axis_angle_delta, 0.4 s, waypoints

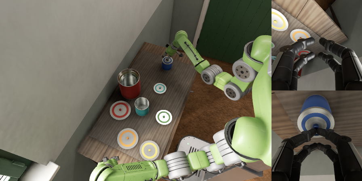R 556 -450 123, 36 -6 -93, 16 99 -1, 0, tips 18 -8 146, 18 8 147, -18 5 145, -18 -5 145. L 520 421 244, 25 -28 -93, 75 67 0, 8, tips 18 12 146, 18 -12 147, -18 -11 146, -18 11 146. Base. Camera 281 491 1167, 29 -46 -84, -90 -44 -6

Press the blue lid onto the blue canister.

right position: 0.0 1.8 3.8; rotation: 0.18 -0.05 0.98 2.5; thumb: 0.0 2.2 -1.2; index: 0.0 -3.2 -2.0; middle: 0.0 -2.7 -1.6; ring: 0.0 2.7 -1.8
left position: 0.0 -0.1 0.1; gripper: 0.8; thumb: 0.0 0.0 0.0; index: 0.0 -0.1 0.0; middle: 0.0 0.0 0.0; ring: 0.0 0.0 0.0
base: 0.0 0.0 0.0
